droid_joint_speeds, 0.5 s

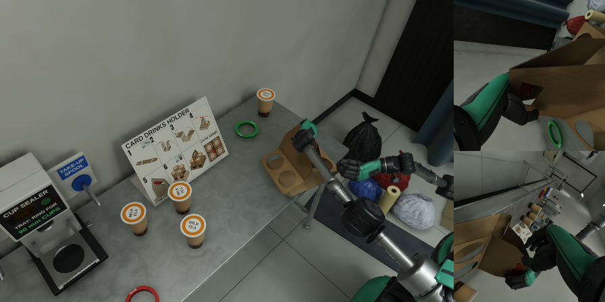R joints 41 32 -30 130 37 -57 -77, 556 -43 191, 97 5 -22, -10 98 -20, 18, tips 15 30 124, 21 63 125, 4 63 125, -12 64 121, -28 66 109. L joints 116 3 -122 33 -11 44 71, 766 -35 197, 65 -17 -74, 16 98 -9, 40, tips 15 -19 124, 21 -74 125, 4 -75 125, -13 -75 122, -27 -77 109. Torso joints 180. Base. Camera 261 850 1233, 47 -45 -76, -68 -73 1

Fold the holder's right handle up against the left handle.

[0.00, 0.00, 0.00, 0.00, 0.00, 0.00, 0.00, 0.81, 0.000, 0.000, 0.000, 0.000, 0.000, 0.000, 0.000, 0.000, 0.000, 0.000, 0.000, 0.000, 0.000, 0.000, 0.000, 0.01, 0.01, -0.02, 0.07, -0.01, -0.10, 0.06, 0.68, 0.000, -0.009, 0.000, 0.000, 0.009, 0.000, 0.000, 0.008, 0.000, 0.000, 0.013, 0.000, 0.000, 0.011, 0.000, 0.000, 0.000, 0.000, 0.000]
